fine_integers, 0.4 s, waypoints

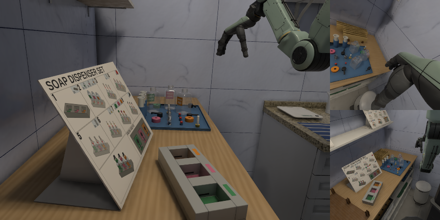R 496 -346 299, 0 0 -100, 94 -34 0, 115, tips 19 -13 148, 27 125 149, 5 126 150, -16 126 145. Base. Camera 266 787 341, 43 -86 -28, -89 -45 4
49633,-34643,29935,-25718,-18036,2,11520,1938,-1283,14754,2730,12513,14911,514,12571,14987,-1624,12613,14545,0,0,0

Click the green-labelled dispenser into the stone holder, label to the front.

49411,-34665,30028,-25655,-18097,-77,11520,1933,-1277,14756,2734,12508,14913,511,12569,14988,-1627,12610,14546,3099,112,774
